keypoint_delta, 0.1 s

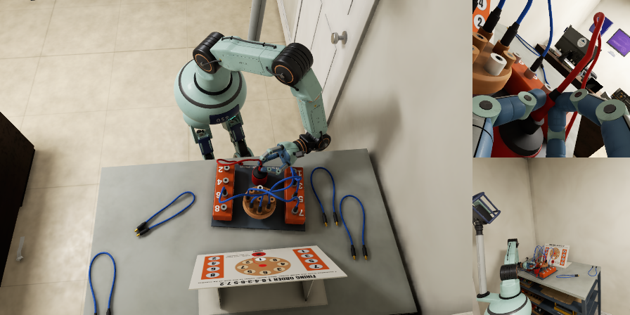R 89 1100 583, -87 -4 -48, -47 -15 87, 6, tips 0 -14 145, 8 8 144, -2 8 142. Base. Camera 1213, 0 87 49, 100 0 0

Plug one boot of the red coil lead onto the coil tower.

R500507500516507472484496530t500535474i464476460m528477464 B500500500
